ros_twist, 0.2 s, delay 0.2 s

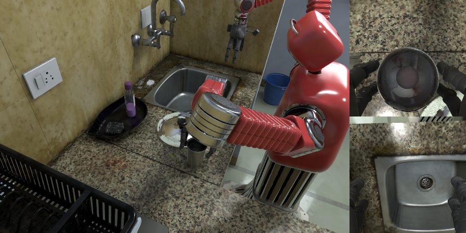R 388 -266 1060, 0 0 -100, 0 100 0, 126, tips 18 -74 147, 18 74 147, -18 74 147, -18 -74 147. L 361 290 933, 1 52 -86, 100 -3 -1, 85, tips 18 50 147, 18 -50 147, -18 -50 147, -18 50 146. Camera 192 880 1607, 31 -69 -65, -91 -42 3

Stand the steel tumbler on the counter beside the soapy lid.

right_twist: {linear: {x: 0.000, y: 0.000, z: 0.000}, angular: {x: 0.00, y: 0.00, z: 0.00}}
right_gripper: {position: 0.126}
right_thumb: {thumb_x: 0.000, thumb_y: 0.000, thumb_z: 0.000}
right_index: {index_x: 0.000, index_y: 0.000, index_z: 0.000}
right_middle: {middle_x: 0.000, middle_y: 0.000, middle_z: 0.000}
right_ring: {ring_x: 0.000, ring_y: 0.000, ring_z: 0.000}
left_twist: {linear: {x: 0.001, y: -0.074, z: 0.142}, angular: {x: 0.00, y: 0.00, z: 0.00}}
left_gripper: {position: 0.085}
left_thumb: {thumb_x: 0.000, thumb_y: 0.000, thumb_z: 0.000}
left_index: {index_x: 0.000, index_y: 0.000, index_z: 0.000}
left_middle: {middle_x: 0.000, middle_y: 0.000, middle_z: 0.000}
left_ring: {ring_x: 0.000, ring_y: 0.000, ring_z: 0.000}
